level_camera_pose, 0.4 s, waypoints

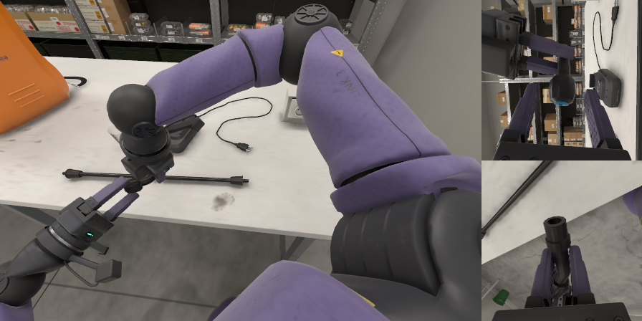R -173 302 228, -26 95 18, 79 31 -53, 15. L -217 303 187, 56 -2 83, -13 98 11, 48. Camera 474, 0 75 66, 100 0 0
R457576307474595518579531447015 L446576297556498583487598511048

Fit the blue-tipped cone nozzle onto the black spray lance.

R457576307474595517579531447000 L449575301556498583486598512048
